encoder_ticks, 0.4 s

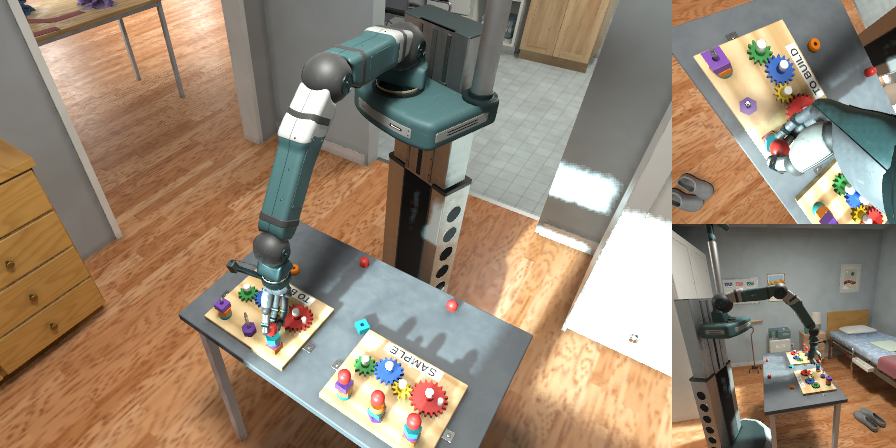R joints -23 75 72 34 169, 615 227 104, 50 34 -80, -66 -45 -60, 27, tips 15 25 125, 21 67 126, 4 68 126. Torso joints 859. Base. Camera 852 863 1020, -42 -61 -67, -82 57 -2
1786,2900,2864,2429,3972,27,15,25,125,21,67,126,4,68,126,859,0,0,2048

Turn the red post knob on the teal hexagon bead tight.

1814,2908,2843,2442,3514,36,15,21,125,21,71,126,4,71,126,859,0,0,2048
